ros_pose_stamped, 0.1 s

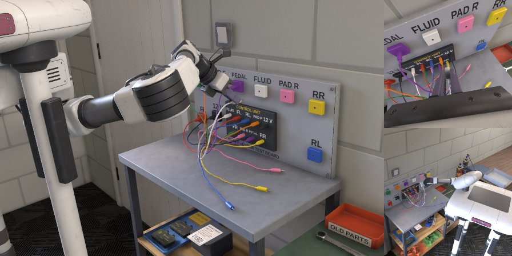R 703 -278 237, 60 -36 -71, -51 -86 0, 11. Camera -344 -784 572, 79 51 -34, 52 -85 -7
pose: {position: {x: 0.7035, y: -0.2776, z: 0.2368}, orientation: {x: 0.893, y: -0.242, z: 0.365, w: 0.101}}
gripper: {position: 0.0111}

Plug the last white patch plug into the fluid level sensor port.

pose: {position: {x: 0.7334, y: -0.2821, z: 0.2385}, orientation: {x: 0.906, y: -0.184, z: 0.374, w: 0.074}}
gripper: {position: 0.0000}
